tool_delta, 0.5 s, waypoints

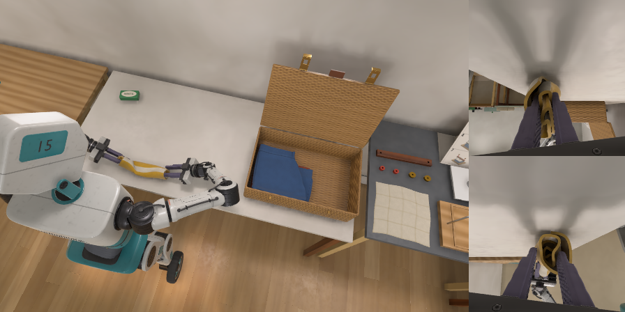R -310 1367 577, -89 44 16, -24 -14 -96, 34. L -525 1368 628, 86 43 -27, 24 14 96, 16. Base. Camera 1412, 3 90 44, 100 -3 0

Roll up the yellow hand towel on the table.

R512502446500500500500 L500500500500500500498 B500500500
